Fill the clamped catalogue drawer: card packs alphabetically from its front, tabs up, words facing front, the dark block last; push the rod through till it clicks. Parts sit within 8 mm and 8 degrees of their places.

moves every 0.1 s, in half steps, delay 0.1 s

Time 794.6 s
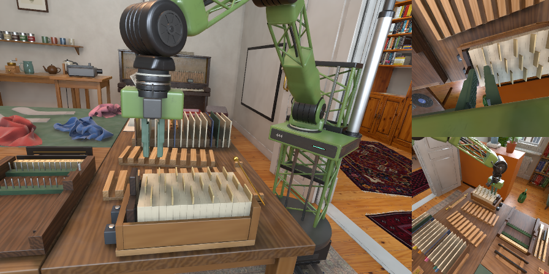C518 R481553361500600500599501517016e550438439

R573510584
R570522584502502499500
R566532581
R568538580
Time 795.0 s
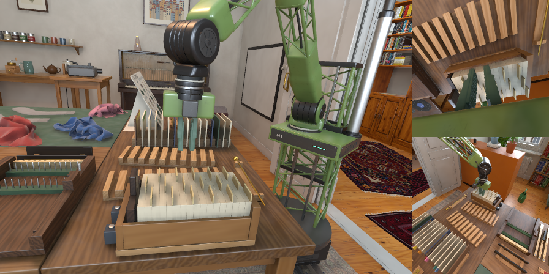C518 R496558379499600500599501516016e558425448

R567540579
R567540579500502500500
R565542580
R567542579
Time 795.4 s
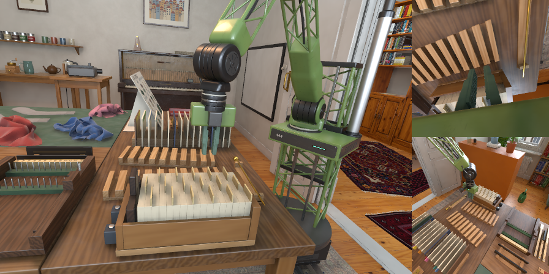C518 R509565394499600499599501515016e562419453

R566544577501502497500
R566542577
R564540578
R564542578
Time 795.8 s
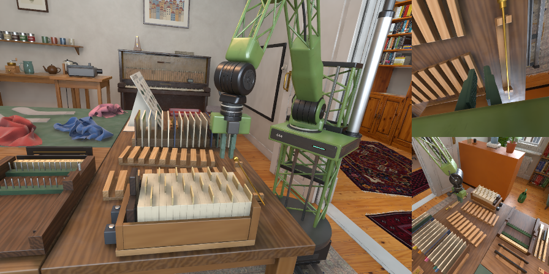C518 R525576413500600499599500515016e565414458

R561540573
R547528553502502499500
R530518533
R512510516
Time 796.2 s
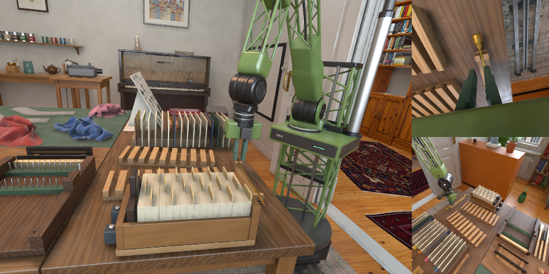C518 R535582425500600500599500514016e566413459

R504502507
hold
hold
hold
R501502490
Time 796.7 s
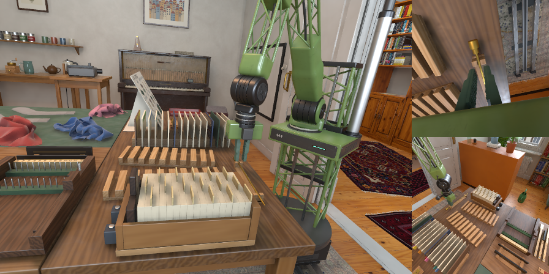C518 R536583426500600500599500514016e566413459

R504506483
R503518486
R502530496
R500532500
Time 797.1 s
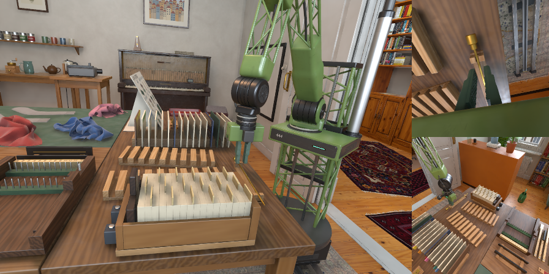C518 R536585424500600500599500514016e565416456

R500524500
R500512500
hold
hold
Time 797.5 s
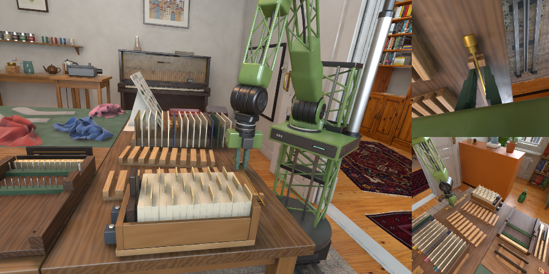C518 R536590424500600500599500514016e563418454

R500500500500500500484
hold
hold
hold
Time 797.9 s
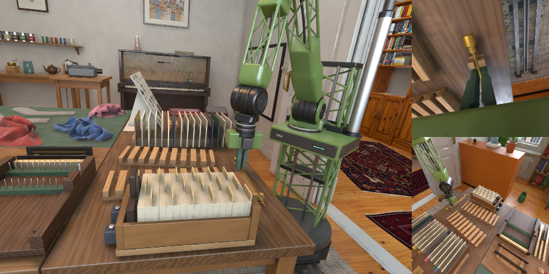C518 R536590424500600500599500514004e563418454

hold
hold
R500498500
R500484500
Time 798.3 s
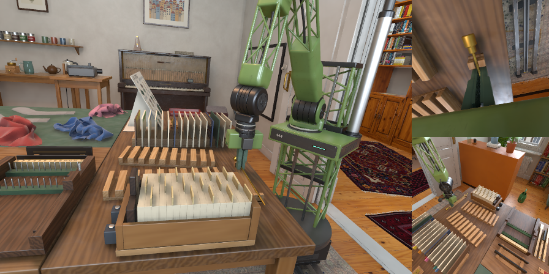C518 R536590424500600500599500514003e563418454

R499468498
R502448492500506500500
R506434482500514500500
R512422467500522500500
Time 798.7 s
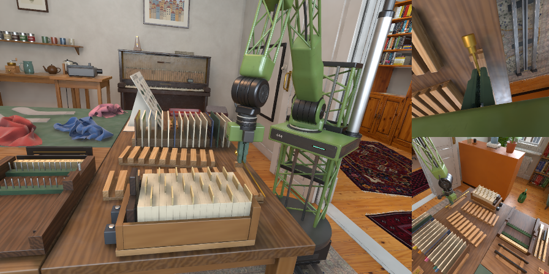C518 R537580422500600500600500509003e569412459

R516418453500530500500
R518428445500534500500
R518442442500536500500
R516462446500536500500
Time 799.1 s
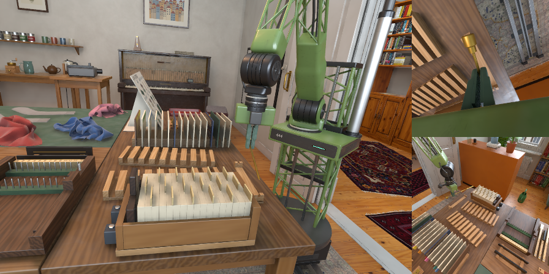C518 R540565412500600500599500488003e577406462

R514476454500534500500
R512486458500534500500
R515490456500534500500
R516496453498534501500
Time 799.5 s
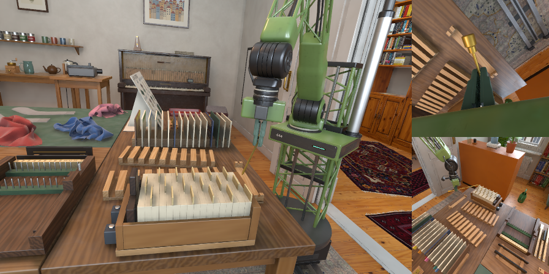C518 R543560402500600501592500462003e583405460

R515498451498534501500
R516498453499534498500
R513498457499532498500
R510500466500524500500
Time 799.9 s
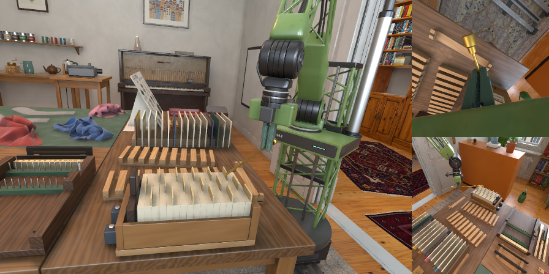C518 R547560391500600500578500437003e585408454

R507500477500514500500
hold
R499500498498502501500
R500500500
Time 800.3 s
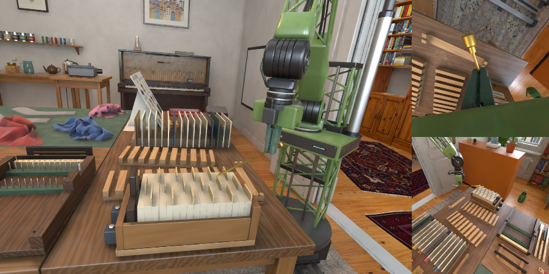C518 R548560388500600500574500432003e586408452

R500500500500500500500
hold
hold
hold
B501500505
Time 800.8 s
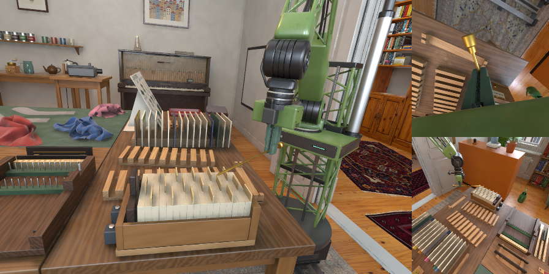C518 R548560388500600500574500432003e586408452

B501500518
B500500536
B500500551
B500500558
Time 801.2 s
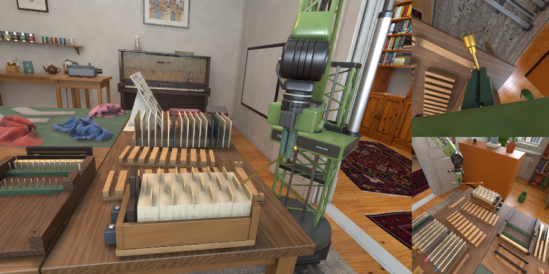C518 R563560379500600500580500440003e595408446

B500500555
B500500544
B500500526
hold
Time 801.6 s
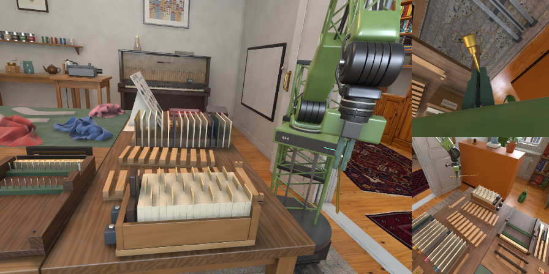C518 R587560369500600500587500451003e609408440

hold
hold
hold
hold
R500506500500506500500
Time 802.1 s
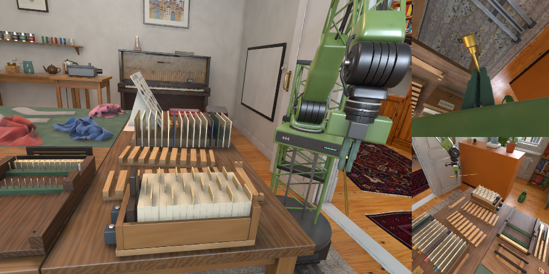C518 R586560369500600500587500451003e609408440

R500512500500512500500
R500522500500520500500
R501530502500528500500
R500536500500532500500
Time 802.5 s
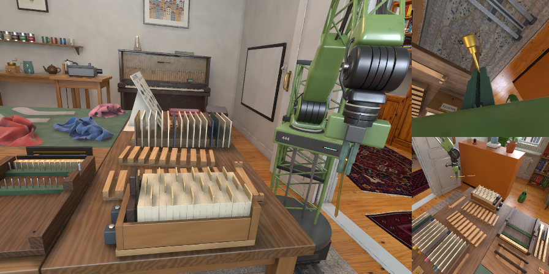C518 R586563369500600500581500441003e608410438

R500538500500534500500
R502540499500536500500
R502538499500536500500
R500538500500534500500
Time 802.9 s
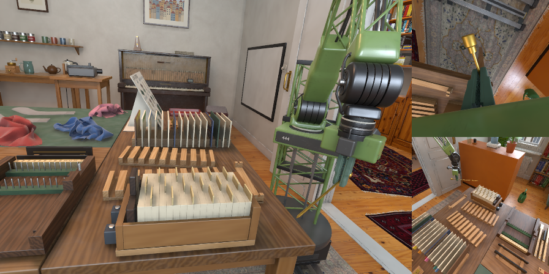C518 R586571369500600500565500424003e607414433

R500538500500534500500
R501538502500536500500
R501538502498536501500
R500538500498534501500
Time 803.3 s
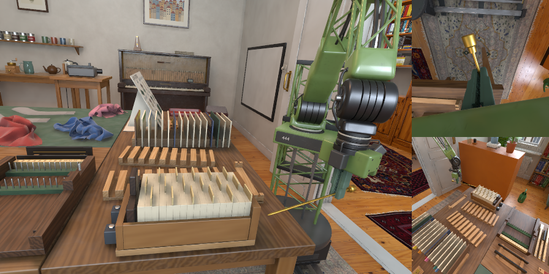C518 R586579369500600500543500410003e605418428

R502534499500530500500
R502524499500522500500
R500516500500516500500
hold
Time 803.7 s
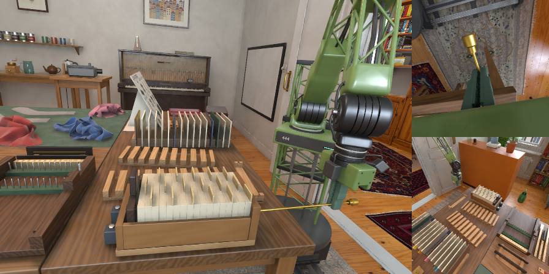C518 R587587369500600500520500402003e604423423

R500502500
hold
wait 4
R500498500
hold
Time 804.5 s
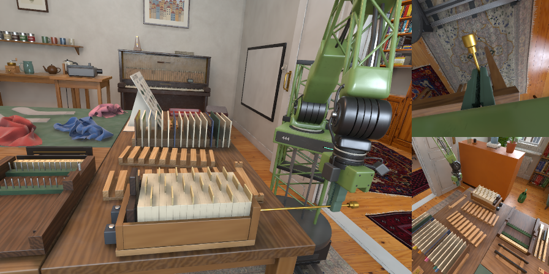C518 R587587369500600500518500402003e604423423

hold
hold
R494500500
R487500498
R480500496
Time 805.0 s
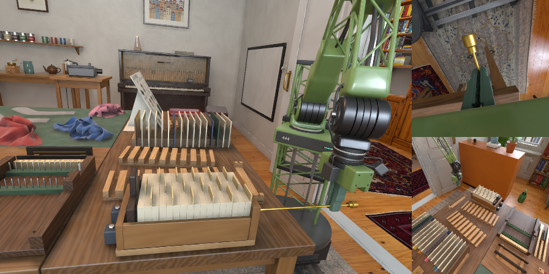C518 R585587369500600500518500402003e603423423

R477500495
R473500494
R468500494
R458500493
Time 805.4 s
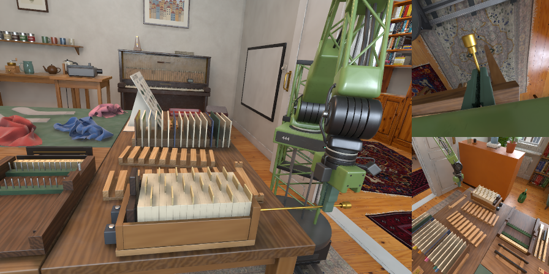C518 R580587368500600500518500402003e599424423

R446500491
R434500486
R425500485
R420500487
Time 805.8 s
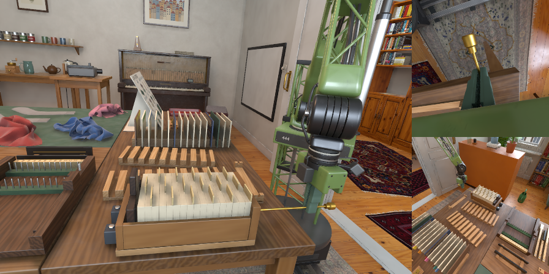C518 R566587365500600500518500402003e591427423

R420498487
R421498484
R419500485
R423502486
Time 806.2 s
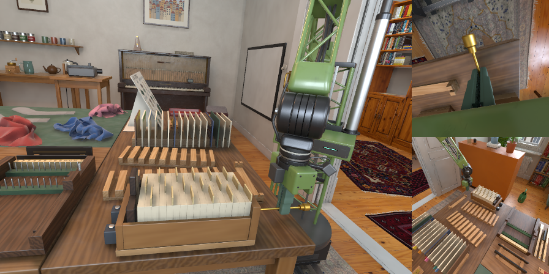C518 R551587362500600500518500402003e583430424

R429500488
R448500490
R466500494
R486498496
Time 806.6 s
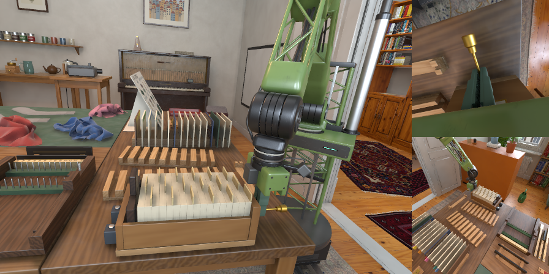C518 R537587360500600500518500402003e574435424

R496500499500500500524
R500500500
hold
hold
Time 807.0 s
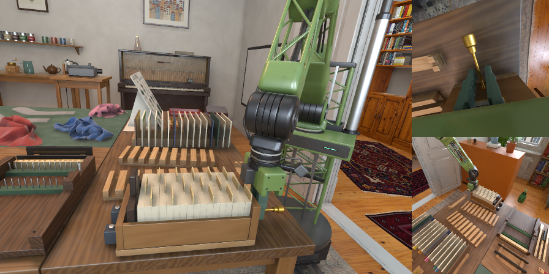C518 R536587360500600500518500402026e574435424

hold
R509500503
R523500505
R545498508
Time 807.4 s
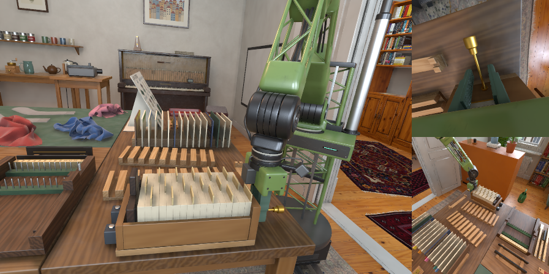C518 R538587360500600500518500402030e575434424

R563500511
R572498514
R570500513
R552498510
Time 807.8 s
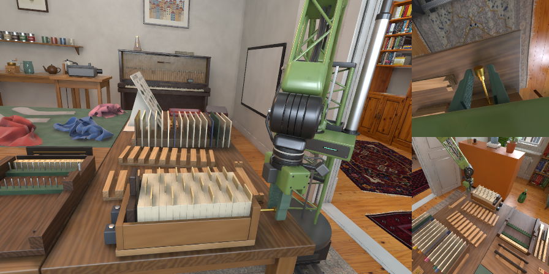C518 R553587363500600500518500402030e583430424

R532500506
R513500502
R506502500
hold
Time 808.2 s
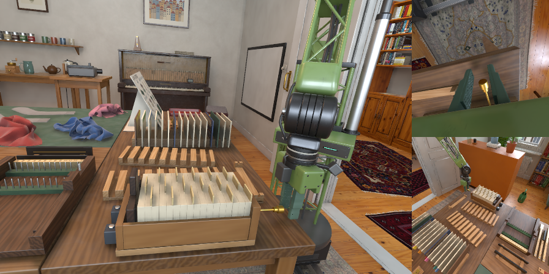C518 R557587364500600500518500402030e586429424

hold
hold
R500500500500500500470
hold
hold
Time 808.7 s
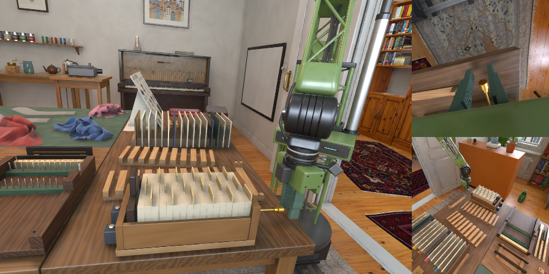C518 R557587364500600500518500402024e586429424

hold
hold
hold
R498500501
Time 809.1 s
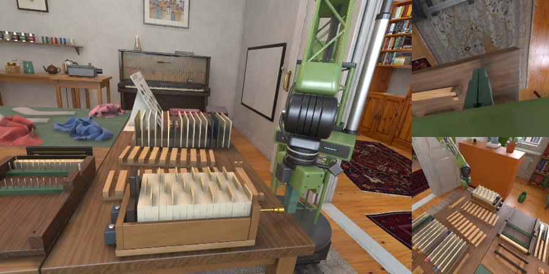C518 R557587364500600500518500402000e586429424

R491498499
R480498496
R464500493
R453500491
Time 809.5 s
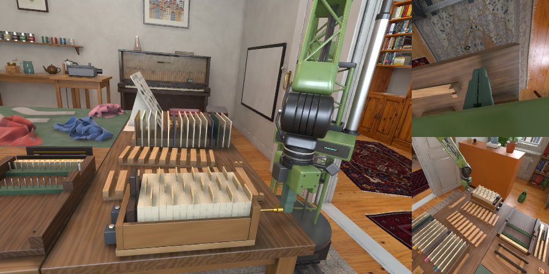C518 R553587363500600500518500402000e583430424

R444500489
R444500489
R457500491
R471500495
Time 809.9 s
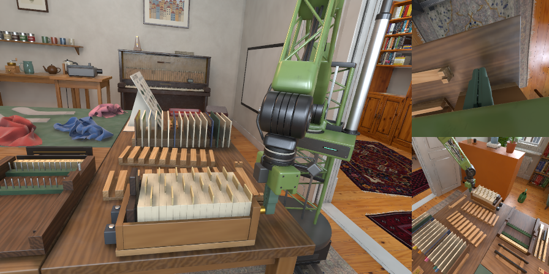C518 R542587361500600500518500402000e577433424

R478500497
R480502496
R480500496
R479500494
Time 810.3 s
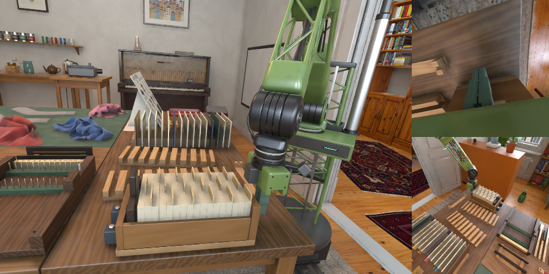C518 R538587360501600500519500402000e575435424

R473500494
R470500493
R470500491
hold
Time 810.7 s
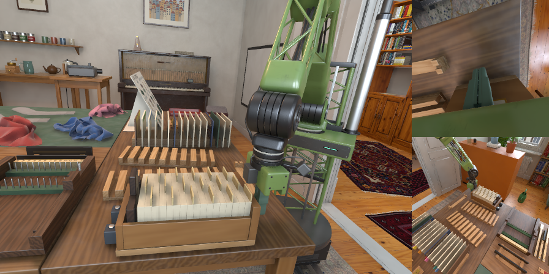C518 R538587360502600501519500402000e574435424

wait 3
R482500496
R497498497497502505540
R518488503499502504540
R534472507499500503540
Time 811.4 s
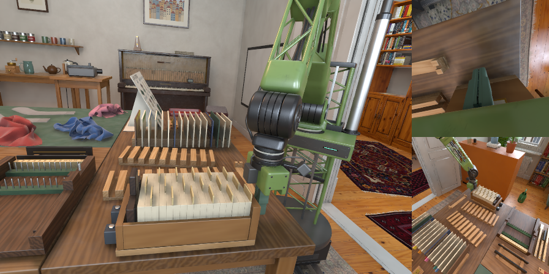C518 R538587360501600500518500402011e575434425

R538442506499500503540
R527416504500500500540
R518402504500500500540
R516406503500500500540
